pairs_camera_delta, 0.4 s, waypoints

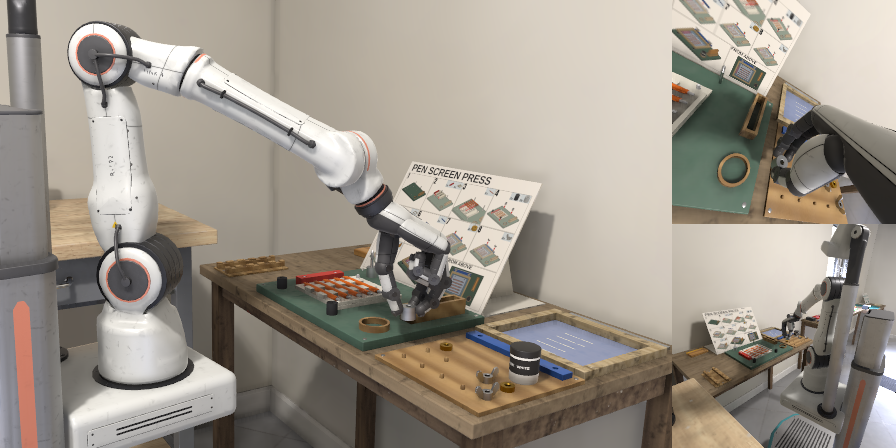R 127 139 1258, -3 98 19, 95 -3 32, 16, tips 21 46 176, 34 82 178, 9 85 178, -14 60 80, -31 60 72. Base. Camera 455, 3 -98 -20

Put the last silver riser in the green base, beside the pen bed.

position x=+19 y=-45 z=+91 rotation rx=+0.3 ry=-0.1 rz=-0.3 grip=-15 thumb thumb_x=+1 thumb_y=+12 thumb_z=-3 index index_x=-1 index_y=-5 index_z=-2 middle middle_x=+0 middle_y=-6 middle_z=-2 ring ring_x=-1 ring_y=+2 ring_z=-1 little little_x=+1 little_y=+0 little_z=+0 | base forward=+0 left=+0 turn_left=+0.0
